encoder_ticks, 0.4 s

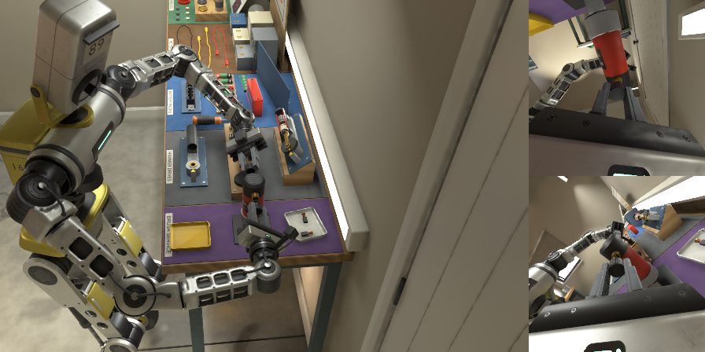R joints 57 21 -52 58 -40 82 -53, 496 -1 164, -31 95 -2, 78 24 -58, 25. L joints 54 71 -76 106 3 39 36, 445 153 163, 31 -95 -2, 83 26 49, 25. Torso joints 427. Base. Camera 646 -914 1144, -11 72 -68, 98 19 4
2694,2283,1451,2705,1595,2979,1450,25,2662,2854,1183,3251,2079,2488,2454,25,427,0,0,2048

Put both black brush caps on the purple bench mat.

2737,2349,1366,2796,1542,2923,1574,0,2756,2888,1109,3303,1882,2430,2558,0,427,0,0,2048
